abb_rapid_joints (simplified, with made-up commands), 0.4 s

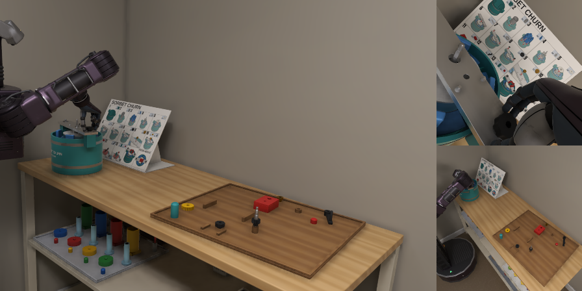R joints 121 4 -107 110 76 -64 93, 429 133 204, 0 0 -100, 94 34 0, 37, tips 12 14 105, 20 64 105, 6 64 105, -9 34 53, -18 33 49. Torso joints 625. Base. Camera -293 -1445 547, 65 72 -22, 75 -66 7
MoveAbsJ [121.4,4.3,-107.3,109.9,76.4,-64.0,92.6], v10, fine, tool0;
g_MoveTo 36.9;
Set_thumb [12.3,14.4,104.9];
Set_index [20.0,63.7,105.4];
Set_middle [5.7,64.0,105.2];
Set_ring [-8.7,34.3,53.1];
Set_little [-17.8,32.6,49.0];
Set_torso [624.5];
Set_base [0.0,0.0,0.0];

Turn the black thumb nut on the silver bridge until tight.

MoveAbsJ [113.0,14.5,-103.0,106.1,90.0,-45.2,33.1], v150, fine, tool0;
g_MoveTo 36.0;
Set_thumb [12.3,15.2,104.9];
Set_index [19.6,63.7,105.3];
Set_middle [5.6,64.3,105.1];
Set_ring [-8.7,34.2,55.1];
Set_little [-17.9,32.7,50.2];
Set_base [-0.1,0.0,0.0];
